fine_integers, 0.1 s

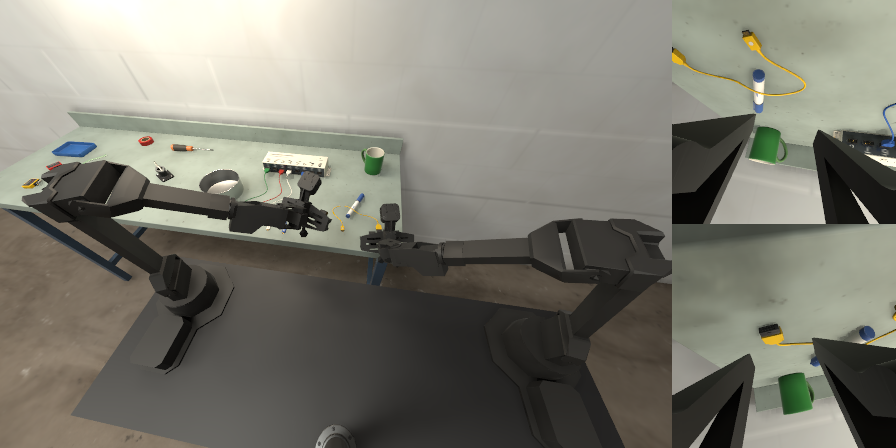R 316 -62 52, 74 14 -65, -19 98 -1, 37. L 320 134 120, 69 -28 -67, 38 93 0, 37. Camera -132 12 641, 62 10 -78, 16 -99 0
31604,-6207,5180,-2230,22735,938,3700,31994,13398,12026,4468,22642,-1978,3700

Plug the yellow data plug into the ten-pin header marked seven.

32134,-6122,4825,-2327,22704,992,3700,31982,13401,12019,4463,22649,-1983,3700
